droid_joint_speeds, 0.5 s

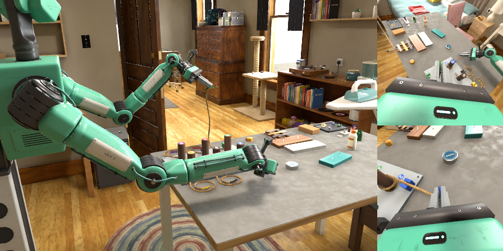R joints 45 2 6 48 35 -53 131, 873 -213 834, 68 42 -60, 53 -85 0, 6. L joints 53 16 -16 87 -132 79 -15, 780 152 1142, 64 -54 -54, -65 -76 -1, 6. Torso joints 661. Base. Camera 145 -1182 1420, 35 89 -31, 93 -37 -3

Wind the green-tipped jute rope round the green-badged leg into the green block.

[0.00, 0.00, 0.01, -0.05, 0.02, 0.04, -0.04, 1.00, 0.04, 0.00, 0.00, 0.02, 0.04, 0.05, 0.00, 1.00, -0.002, 0.000, 0.000, 0.000]
